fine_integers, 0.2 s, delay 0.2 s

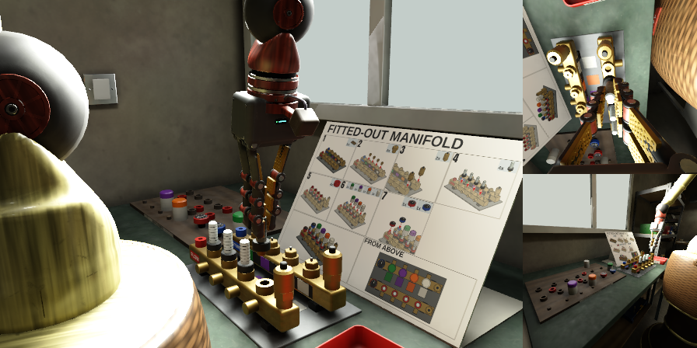R 306 100 1018, -3 20 -98, -99 -15 0, 13. Base. Camera 104 -443 1215, 34 91 -22, 93 -36 -3
30613,9965,101808,-22792,19551,2327,1255,0,0,0

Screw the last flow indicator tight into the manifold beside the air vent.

30751,9820,98157,-22840,19566,2193,711,5,-16,-4
